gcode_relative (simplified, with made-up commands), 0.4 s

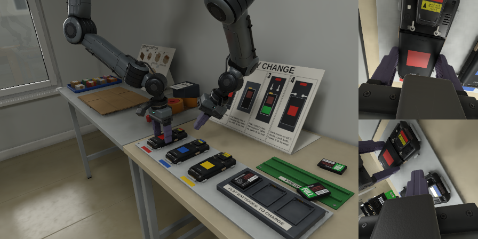R 279 -33 71, -46 39 -80, 80 -22 -56, 0. L 162 38 29, 1 0 -100, 19 -98 0, 66. Base. Camera -134 -835 489, 36 84 -40, 90 -42 -8

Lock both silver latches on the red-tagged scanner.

T2 G91 G1 X-0.4 Y0.2 Z-2.5 A0.0 B0.0 C0.0 S55.9
